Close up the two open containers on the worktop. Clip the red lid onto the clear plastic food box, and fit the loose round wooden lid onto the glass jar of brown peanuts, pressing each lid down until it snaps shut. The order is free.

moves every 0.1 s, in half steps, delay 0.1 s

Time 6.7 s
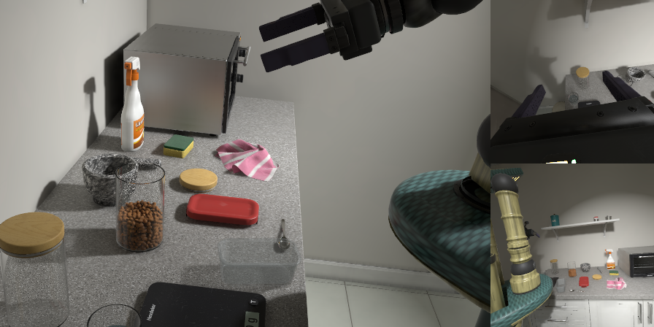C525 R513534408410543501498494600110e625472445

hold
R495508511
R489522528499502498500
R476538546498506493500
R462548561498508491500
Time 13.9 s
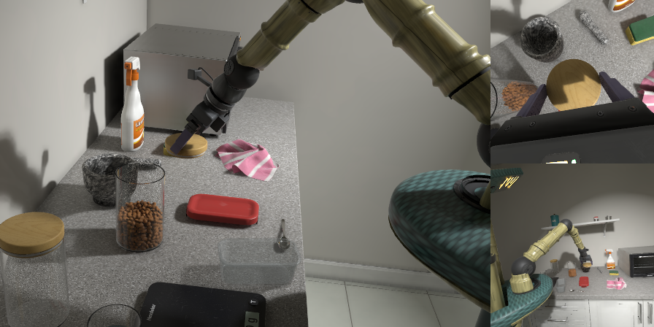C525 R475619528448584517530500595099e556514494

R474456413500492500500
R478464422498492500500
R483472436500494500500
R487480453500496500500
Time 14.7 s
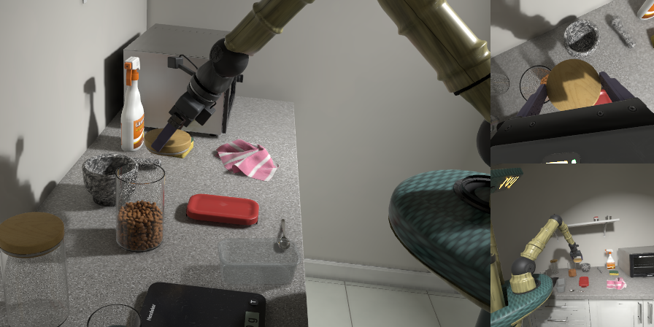C525 R469610507447584513523500597099e553506479

R500500500
hold
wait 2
R492500482499500498500
R482500463499500496500
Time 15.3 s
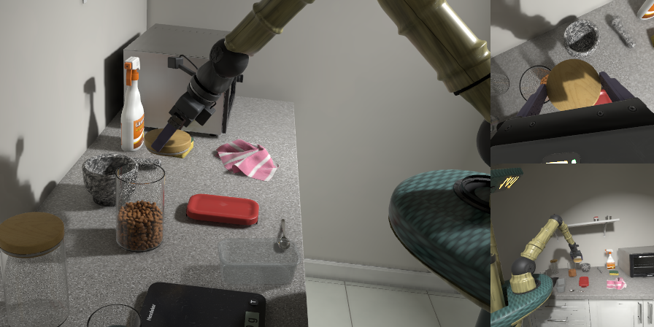C525 R469610507447584513523500597099e553506478

R475498442500500494500
R472498429498500491500
R469500433498502491500
R473504444498502491500
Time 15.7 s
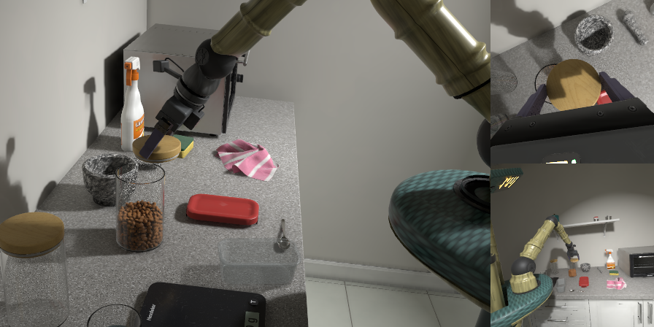C525 R463610493452587511523500597099e546508463

R482510458500500494500e478518447
R490514475500500494500e479520460
R493516488497500487500e476528471
R492518498495500480500e471536483
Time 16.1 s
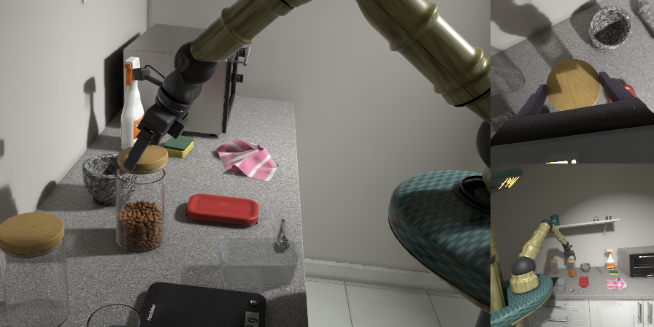C525 R459613485457590511523500597099e541513454

R491514502e477530492
R489506501499500496500e488518497
R489502501
R489500501501500504500
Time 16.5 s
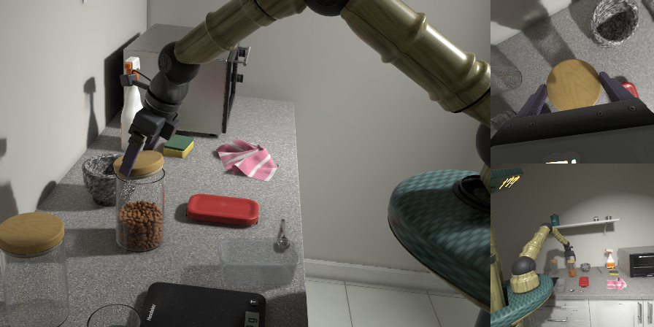C525 R457615486465593508523500597099e537518453

R494504500502500515500
R502506499505500522500
R509508498506500524500
R511508497506498524500
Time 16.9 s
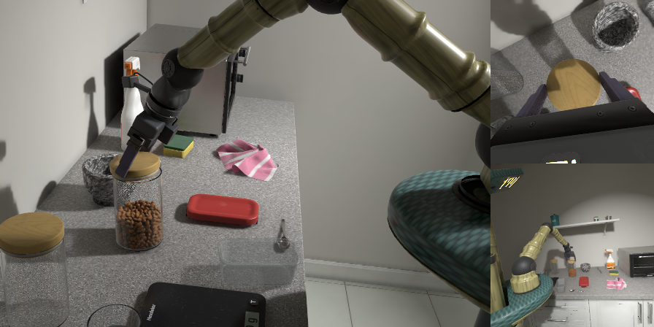C525 R456617486455588511524500597099e540514457

hold
R500500502499500504500
R494500499
hold
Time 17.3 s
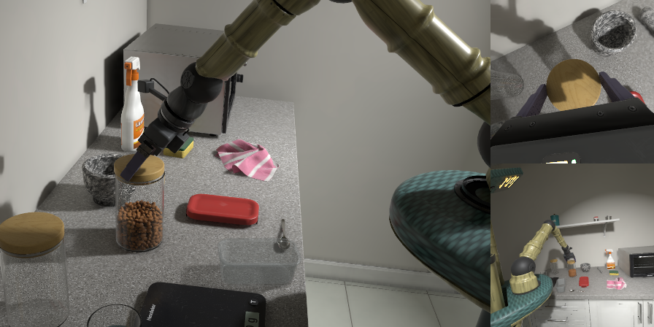C525 R458618486447584512524500597099e542513461

hold
R500508500
R500516500
R500520498
